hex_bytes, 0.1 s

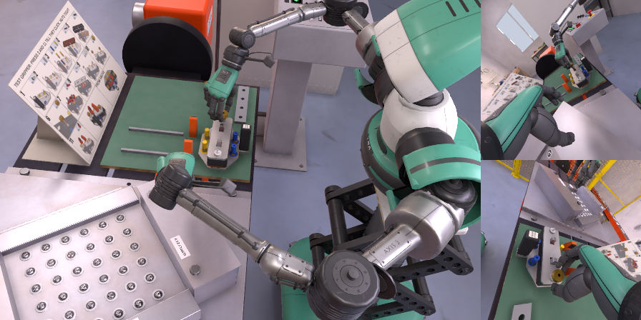R 12 861 995, 0 100 1, -52 1 -85, 31, tips 15 24 124, 23 70 125, 6 70 125, -10 40 66, -22 39 59. L -66 772 638, -1 98 21, 2 21 -98, 67, tips 15 -6 125, 24 -88 126, 6 -88 125, -10 -40 66, -21 -39 59. Base. Camera 951, 5 73 68, 100 -7 0

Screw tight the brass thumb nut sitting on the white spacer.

80C80B8037FE7FA557AC58008008008008008008008008008008008008008008008008008008008008004BA800800800800800800800800800800800800800800800800800800
